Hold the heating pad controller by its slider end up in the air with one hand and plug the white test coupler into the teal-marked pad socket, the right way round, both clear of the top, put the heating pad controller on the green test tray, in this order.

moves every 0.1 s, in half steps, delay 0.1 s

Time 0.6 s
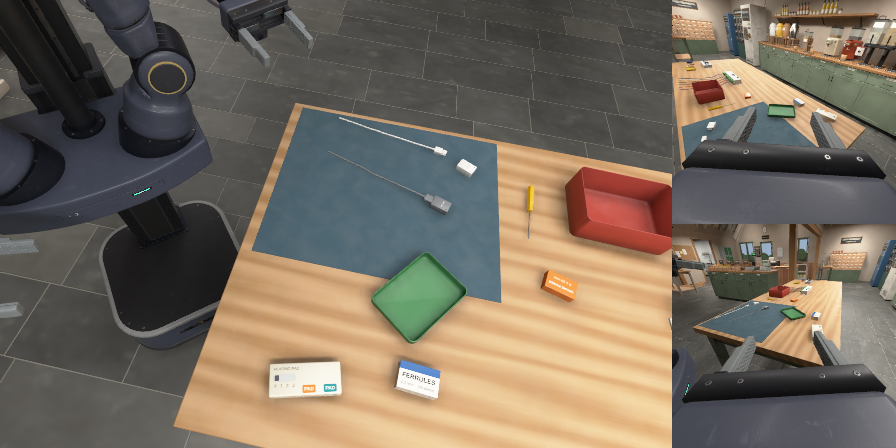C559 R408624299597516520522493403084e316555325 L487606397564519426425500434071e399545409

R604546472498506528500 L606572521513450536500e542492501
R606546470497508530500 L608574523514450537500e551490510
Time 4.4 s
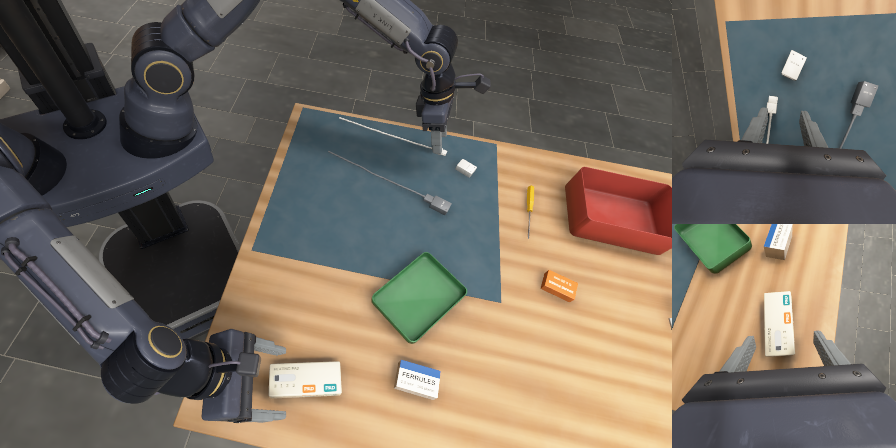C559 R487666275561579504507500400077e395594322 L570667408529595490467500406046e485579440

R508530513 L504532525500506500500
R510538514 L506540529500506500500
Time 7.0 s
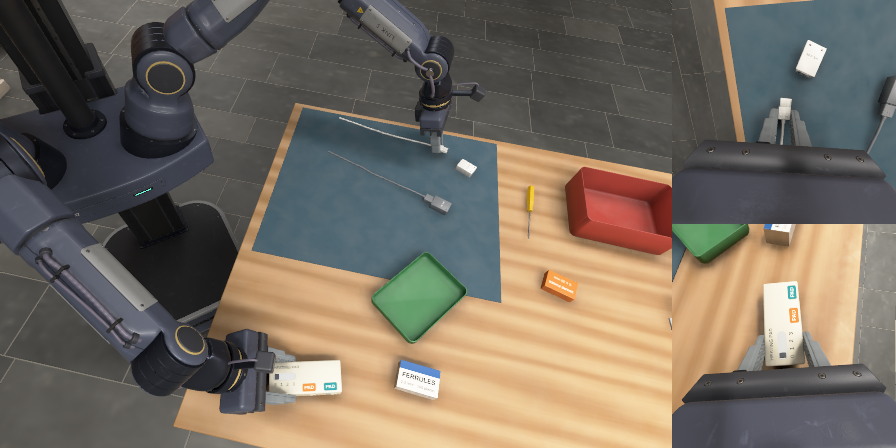C559 R490674278561579504506500400052e398599322 L571673412529595489464500407017e487583442

R499454508499502496500 L478436448490478500500
R499452518497502495500 L466438420486466502500
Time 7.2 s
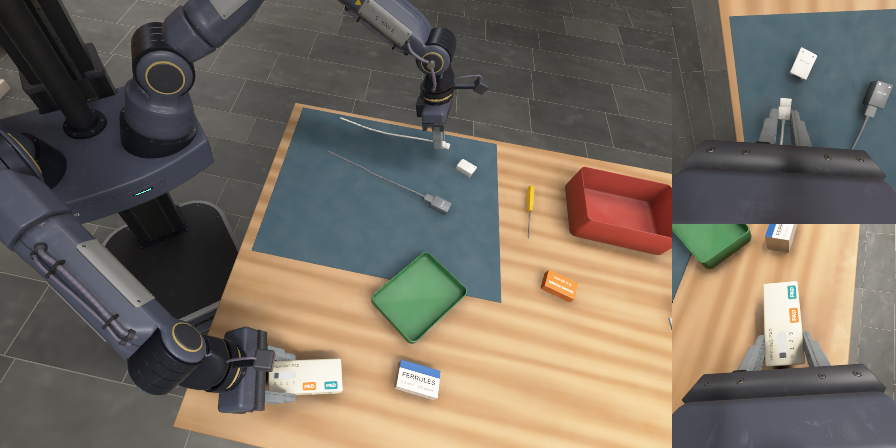C559 R491671278561579504506500400052e397598322 L570668410529595489468498405017e486581442

R501456533493504493500 L459444400483456503500
R505462545491504491500 L456448394483452503500
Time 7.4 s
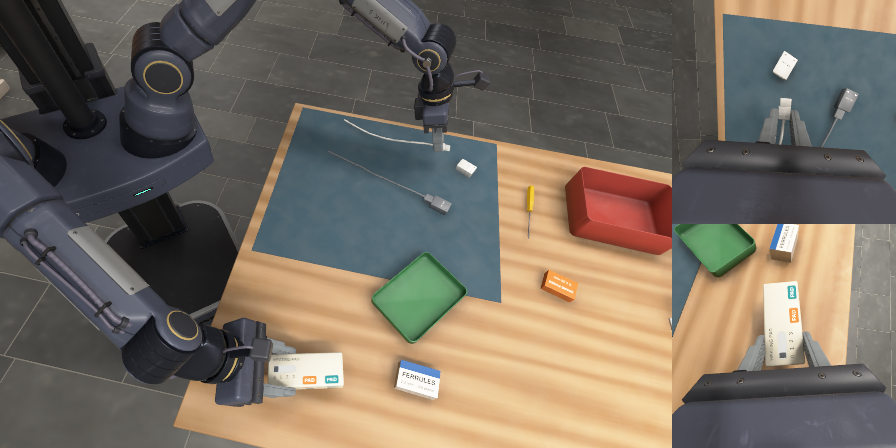C559 R491666281563577501504497400052e396591326 L566661397530594487486491401017e483573436

R507468562490506486500 L455450390481450503500
R507472572488506484500 L453448385482448501500
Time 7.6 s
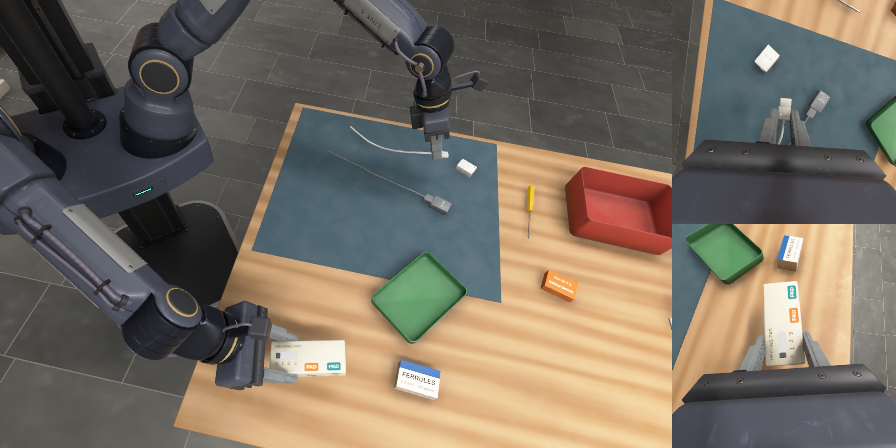C559 R492663285566575498503495400052e396588328 L562657389531594487499486401017e481571433

R506476576486506484500 L455448390482450501500
R508476576486506484500 L455450388481450503500
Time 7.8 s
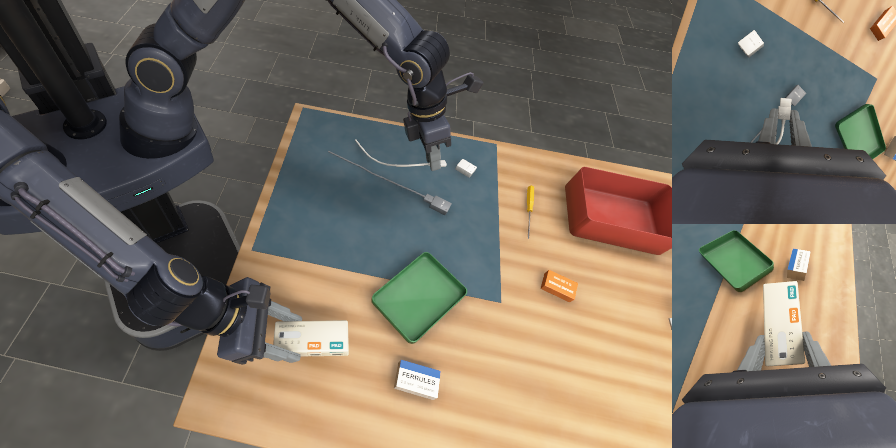C559 R493660294571570492499489401052e393579333 L557651375534593486521479405017e478566425

R510474578486506484500 L455450388479448503500
R508474578486506484500 L455450390481448503500
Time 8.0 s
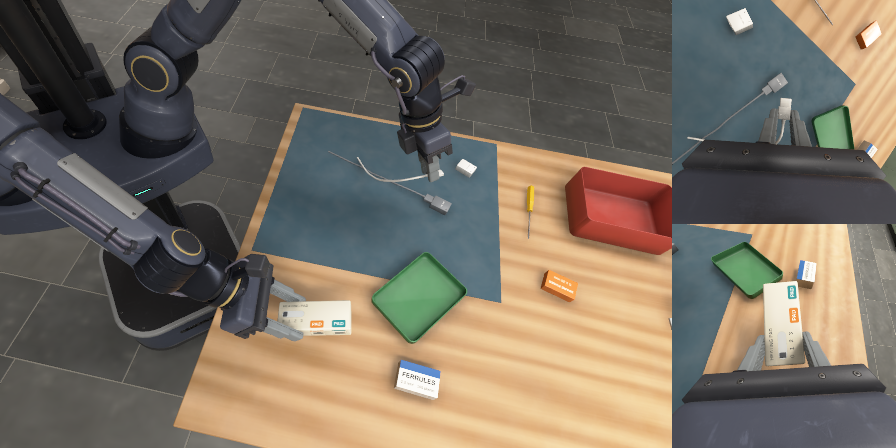C559 R494658303574565487496484401052e391575336 L552646363535593486538472412017e476564420

R506476576486508484500 L450452393481450503500
R506476578486508484500 L444456392481450503500
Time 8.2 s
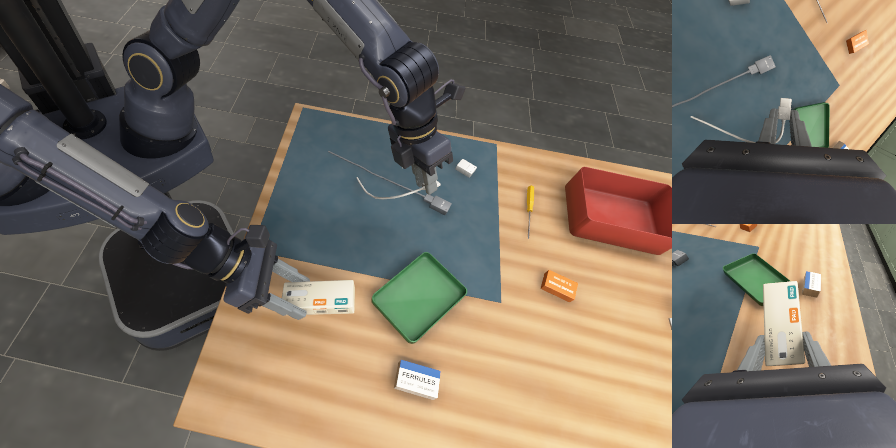C559 R495656310577561481493479402052e389573336 L547641352536592487553468422017e475563415

R508474578486506484500 L433464400482450501500
R508472576486506484500 L423472411482450501500
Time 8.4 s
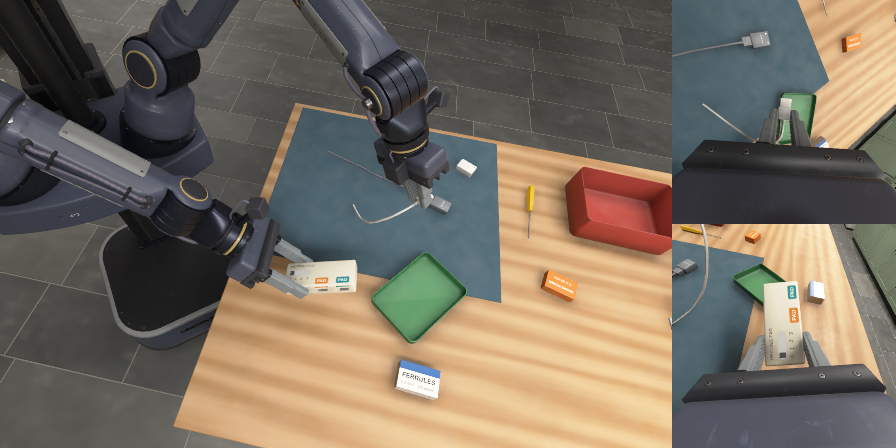C559 R496653318580555477489475404052e388572335 L541637341538592487566464435017e474562410

R506474576486506484500 L412478415481450503500
R505476572486506484500 L409480419481452503500
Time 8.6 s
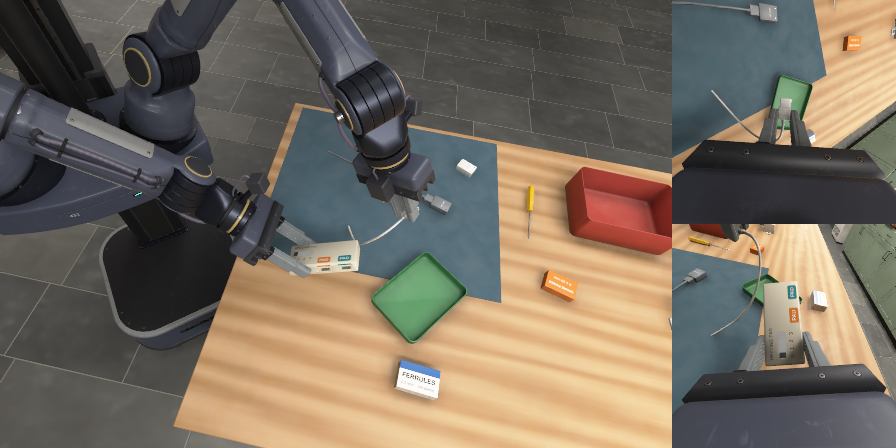C559 R497651324582551473486472405052e388572335 L535635335539591488574461446017e472561407

R505480561488504486500 L405482418481452503500
R505484545492504489500 L407482421481452503500
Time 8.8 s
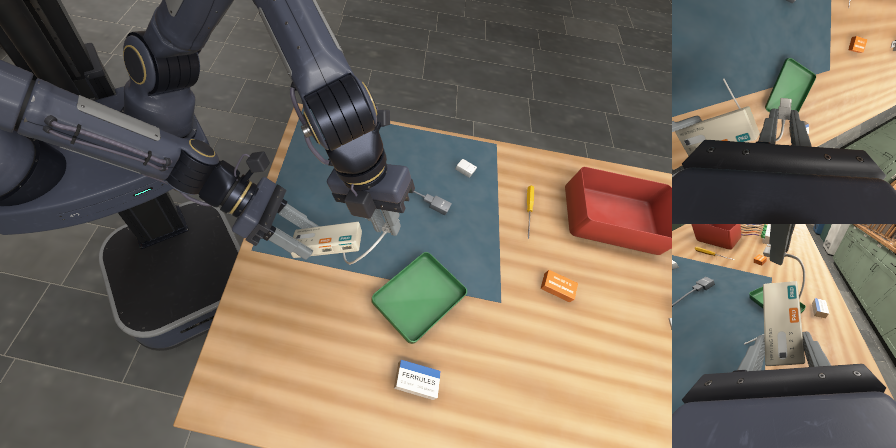C559 R498649333584544469482468407052e390572339 L523633324540591489584458466017e469559400

R502488527495504493500 L419486435484456501500
R500494514 L434492455486462502500
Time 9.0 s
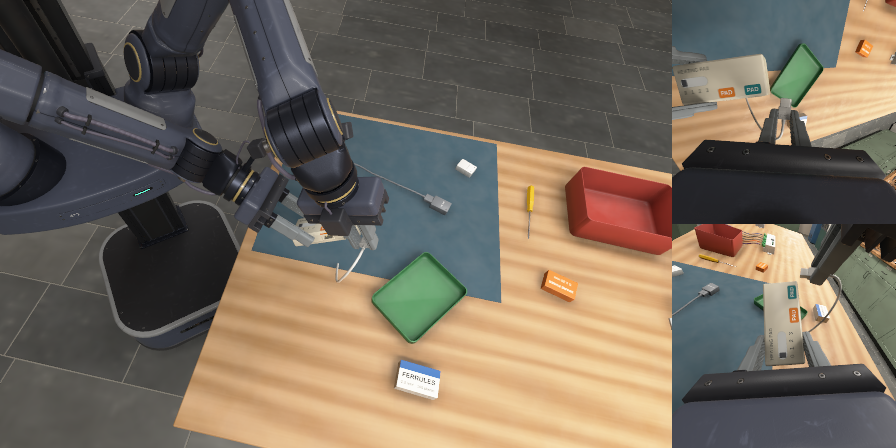C559 R499648336585541467480466408052e391572341 L514632317541591490589458482017e466559395

L459502490490476502500
R498498502 L481510519496488501500
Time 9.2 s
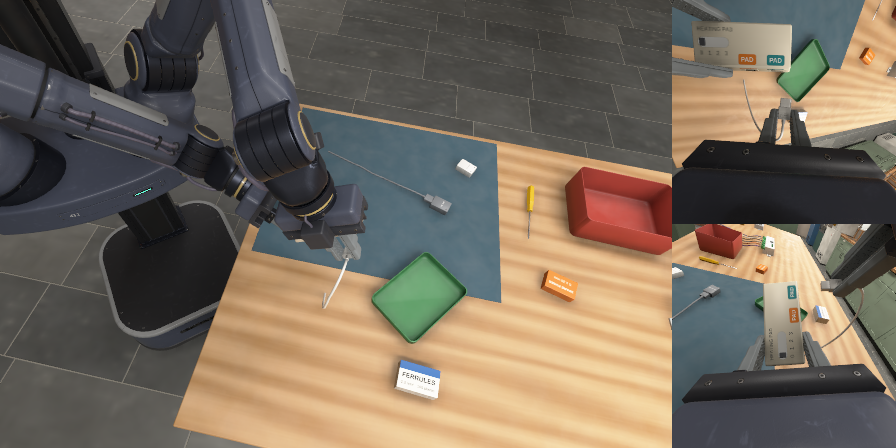C559 R499647336585541466480466408052e391572342 L510632315542590490590457492017e465559394

L497510530
L500506524500498500500
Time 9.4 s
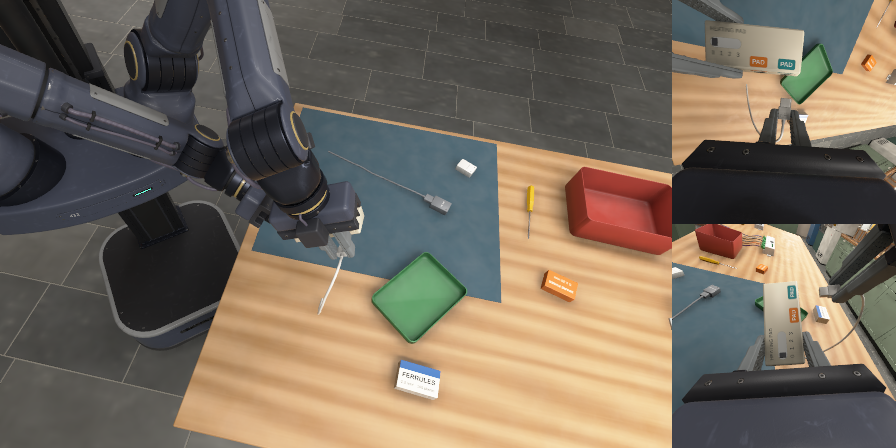C559 R499648336585541466480466408052e391572342 L509633318542590491590458495017e464558396

L500502514
hold
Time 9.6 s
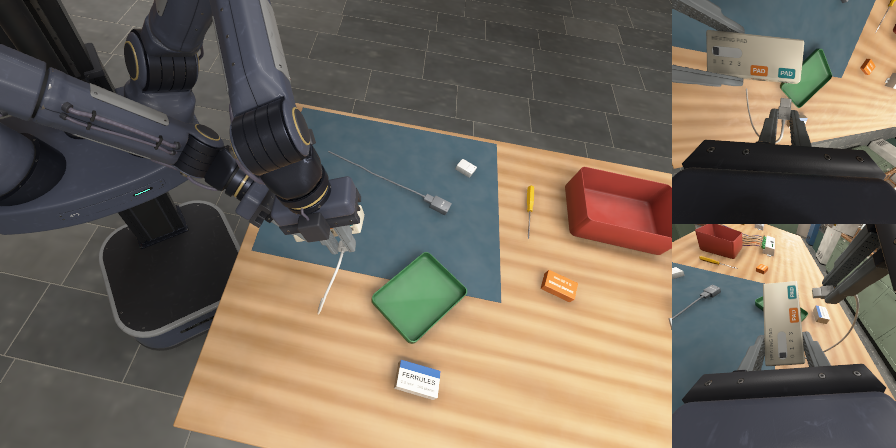C559 R499648336585541466480466408052e391572342 L510634320542590491591458495017e464557397

hold
hold
L497500504506498499500
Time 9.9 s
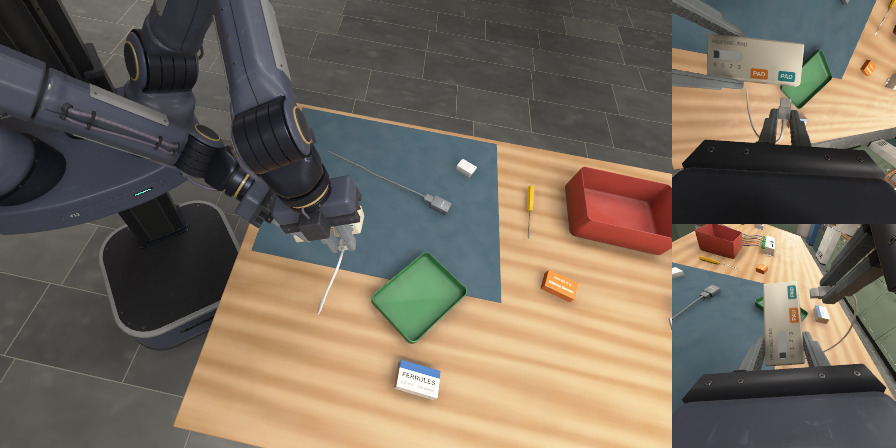C559 R499648336585541466480466408052e391572342 L510634320542591491591458495017e464557397

L498504510513498496500
L500506512517498495500
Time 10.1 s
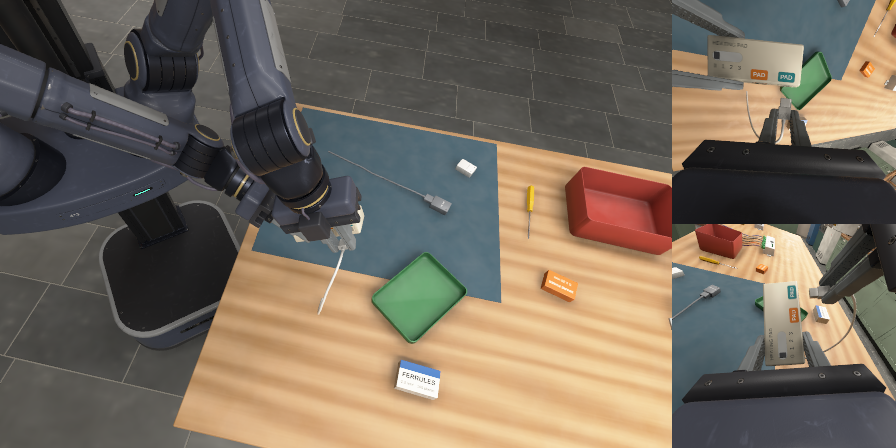C559 R499647336585541466480466408052e391572342 L510634320542590495590457494017e464558395

L500506514515498496500
L500504512510498498500
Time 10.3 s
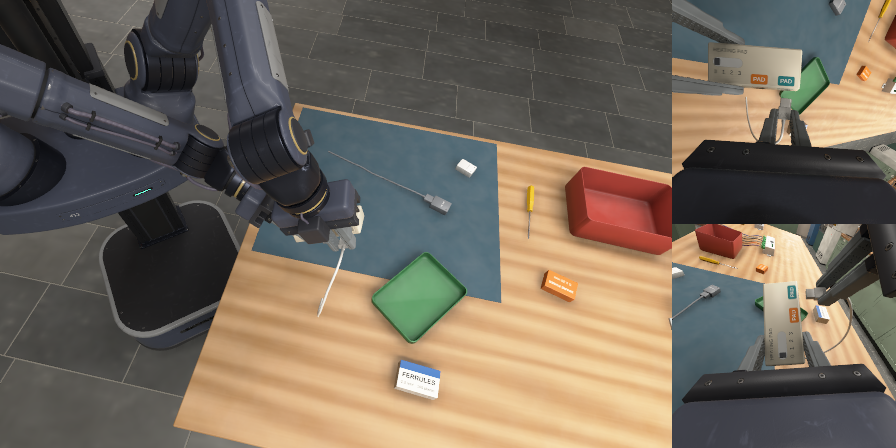C559 R499648336585541466480466408052e391572342 L510635322544590501590456492017e464558394

R498496502498500498500 L498502510
L499500508
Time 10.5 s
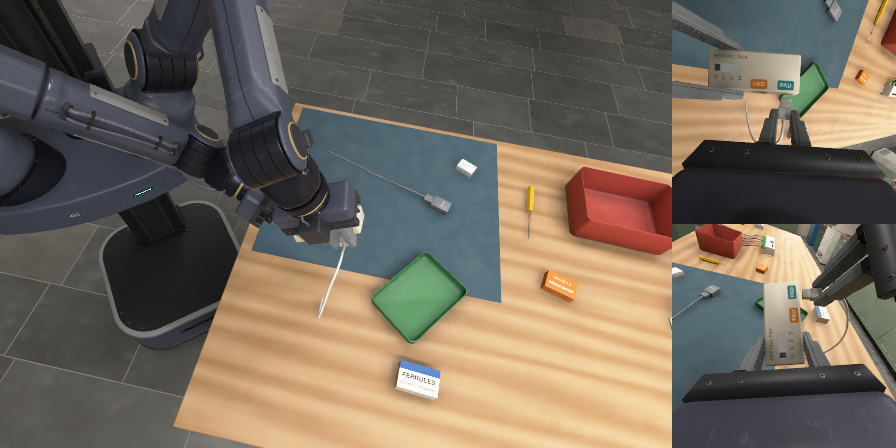C559 R499647336585540466480466408052e391572342 L510636323544590503589456492017e464559393

L499500508
L499502506
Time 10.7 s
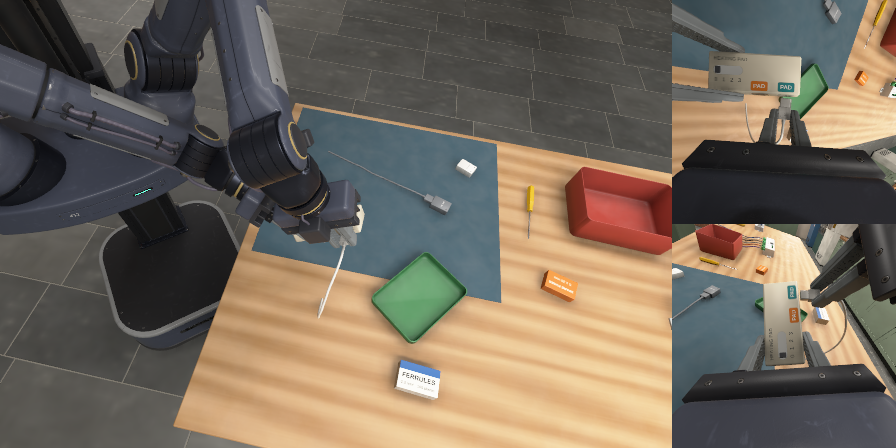C559 R499647336585540466480466408052e391572342 L511636323544590502589456492017e464558394

L500504502
L498504502
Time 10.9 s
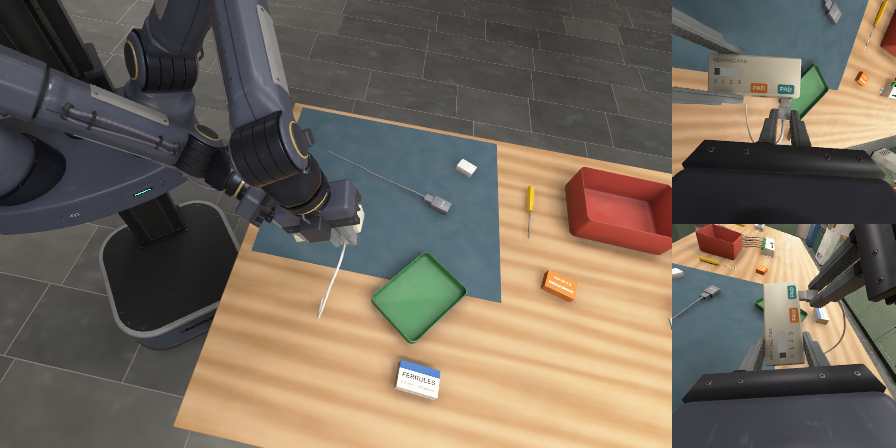C559 R499647336585540466480466408052e391572342 L511636324544590502589456492017e464558394

L498504502498500500500
L497502504494500501500
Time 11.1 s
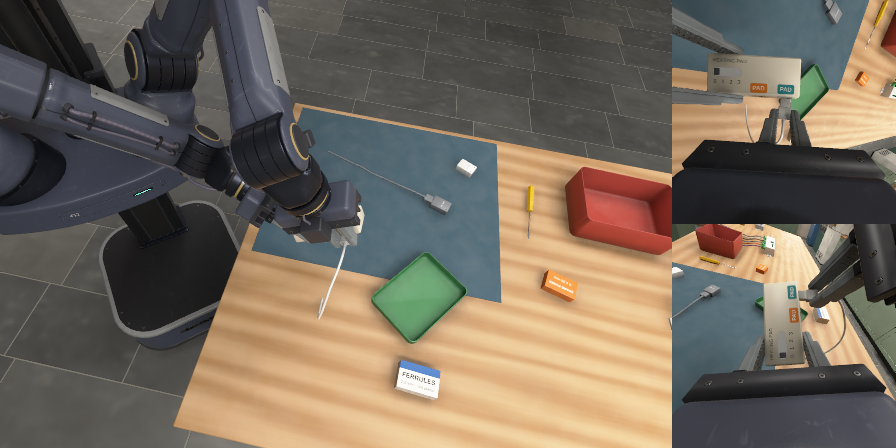C559 R499648336585541466480466408052e391572342 L511637324544590502589456492017e464558394

L499498506490502502500
L499496508488502502500
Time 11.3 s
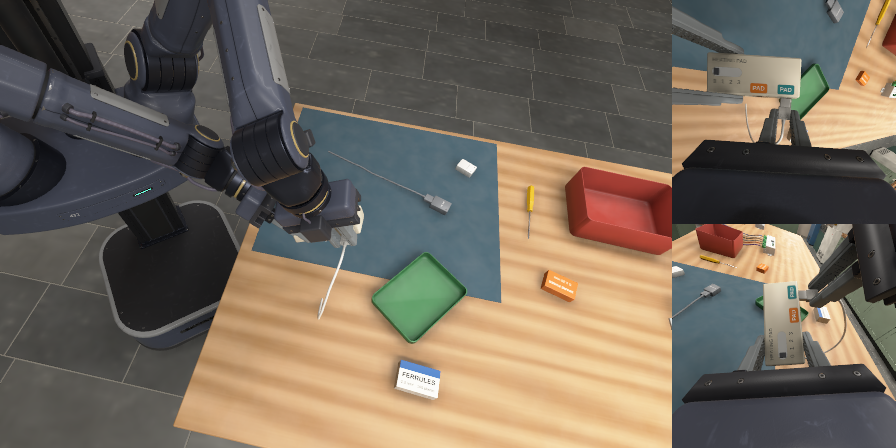C559 R499648336585541467480466408052e391572342 L511637324544590499590456493017e464558396

L498498510488500502500
hold
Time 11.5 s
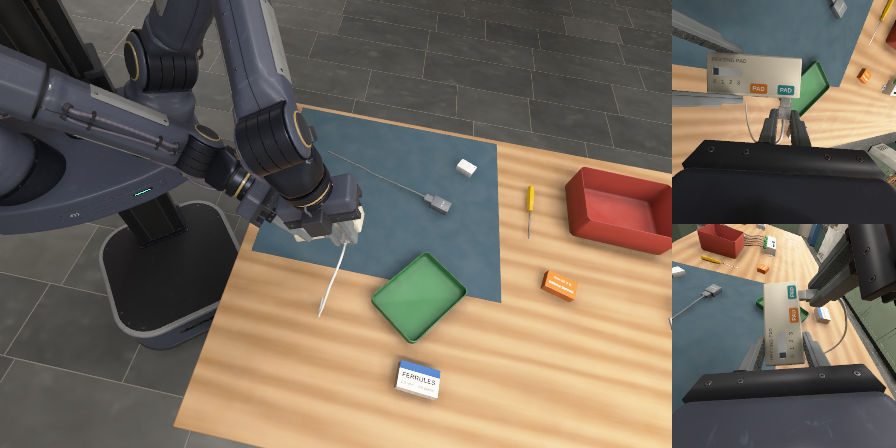C559 R499648337585541467481466408052e391572342 L511637324543590495590457494017e464557397

L497500506498500502500
R497496495
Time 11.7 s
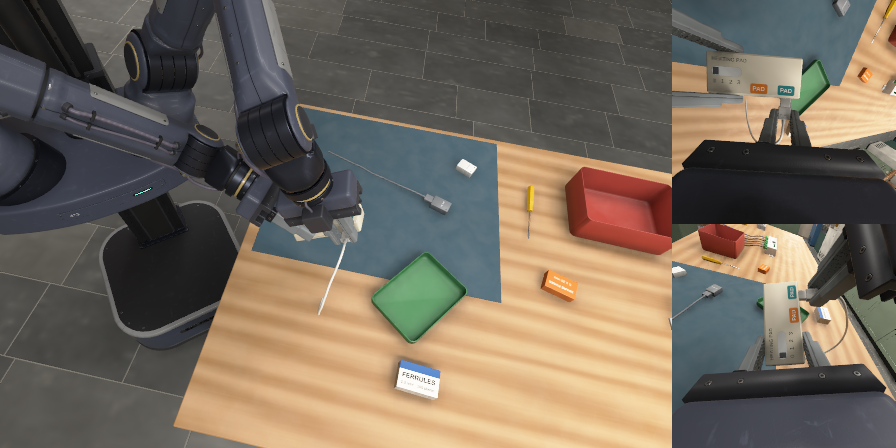C559 R499648337585541467481466408052e391572342 L511636325543590493590457495017e464556399

hold
L499502504502498500500
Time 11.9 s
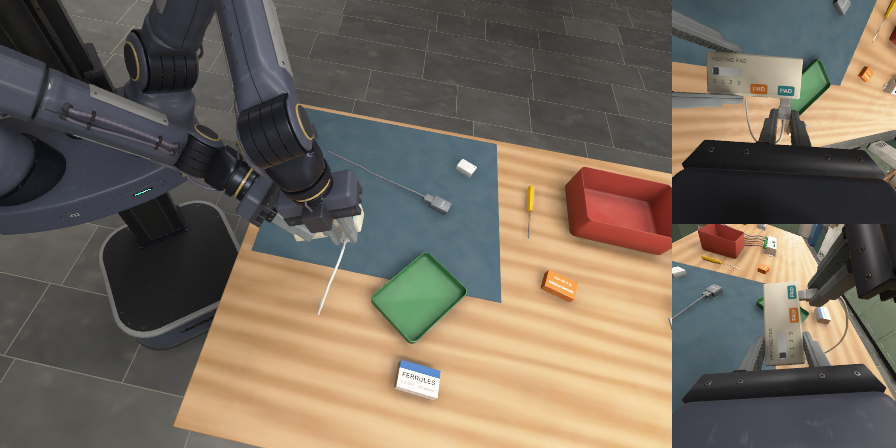C559 R499648337585541467481466408052e391572342 L511636325542590493590457495017e464556399

L496498497512500498500
L495494491521500495500
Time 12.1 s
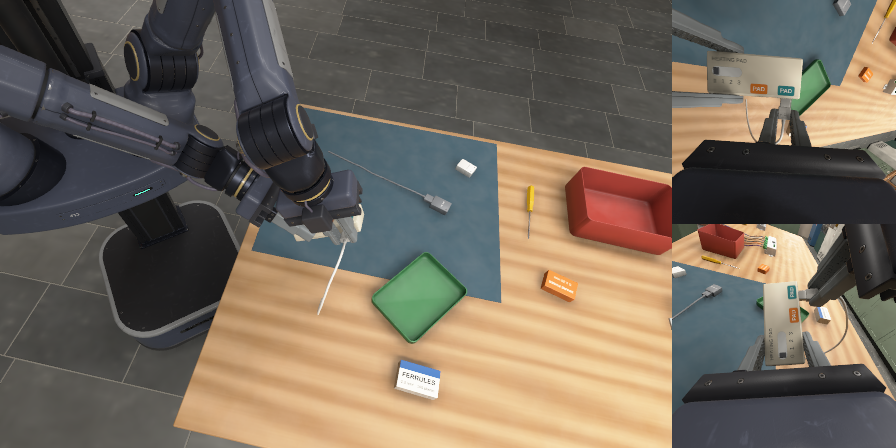C559 R499648337585541467481466408052e391572342 L511636325543590495590457494017e464557398

L495496493517500495500
L498498500
